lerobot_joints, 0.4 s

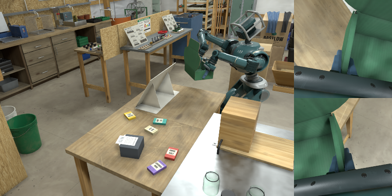R joints 118 25 -107 106 -97 73 -98, 507 -60 958, 51 1 -86, 1 -100 0, 9. L joints 108 48 -94 116 -103 82 -111, 497 180 957, 49 0 -87, 1 -100 0, 9. Torso joints 278. Base. Camera 1246 1844 1696, -14 -88 -46, -98 18 -4
{"right_j1.pos": 118.3, "right_j2.pos": 25.3, "right_j3.pos": -107.1, "right_j4.pos": 106.5, "right_j5.pos": -97.3, "right_j6.pos": 72.8, "right_j7.pos": -97.9, "right_grip.pos": 8, "left_j1.pos": 107.5, "left_j2.pos": 48.4, "left_j3.pos": -94.3, "left_j4.pos": 115.8, "left_j5.pos": -103.1, "left_j6.pos": 81.9, "left_j7.pos": -110.5, "left_grip.pos": 8, "t1.pos": 278.4, "forward.pos": 0.0, "left.pos": 0.0, "turn_left.pos": 0.0}

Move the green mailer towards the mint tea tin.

{"right_j1.pos": 118.4, "right_j2.pos": 25.7, "right_j3.pos": -107.1, "right_j4.pos": 106.7, "right_j5.pos": -97.4, "right_j6.pos": 73.0, "right_j7.pos": -97.7, "right_grip.pos": 4, "left_j1.pos": 107.6, "left_j2.pos": 48.9, "left_j3.pos": -94.2, "left_j4.pos": 116.0, "left_j5.pos": -103.1, "left_j6.pos": 81.9, "left_j7.pos": -110.7, "left_grip.pos": 4, "t1.pos": 278.4, "forward.pos": -7.8, "left.pos": -61.9, "turn_left.pos": -11.8}
